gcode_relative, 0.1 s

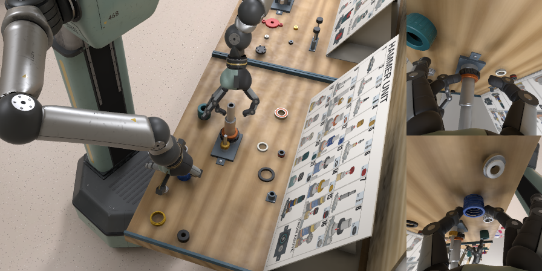R 452 -136 833, -15 38 -91, -94 -34 1, 38, tips 0 -29 145, 23 99 131, 0 27 146, -23 99 132. L 443 95 862, 31 -39 -87, 77 63 -1, 47, tips 0 34 130, 23 -84 142, 0 -30 131, -23 -89 140. Camera 1014 -663 1945, -42 46 -78, 74 67 0

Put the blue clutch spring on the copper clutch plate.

T1 G91 G1 X0.4 Y2.2 Z11.9 A0.0 B0.0 C0.0 S22.8
T1 M100 (thumb) 0.0 1.2 -0.3
T1 M100 (index) 0.0 -1.6 1.3
T1 M100 (ring) 0.0 -1.9 1.6
T2 G91 G1 X2.3 Y18.6 Z2.4 A3.3 B2.3 C0.1 S61.0
T2 M100 (index) 0.0 -2.6 -2.1
T2 M100 (middle) 0.0 -1.3 1.4
T2 M100 (ring) 0.0 -1.3 -1.2
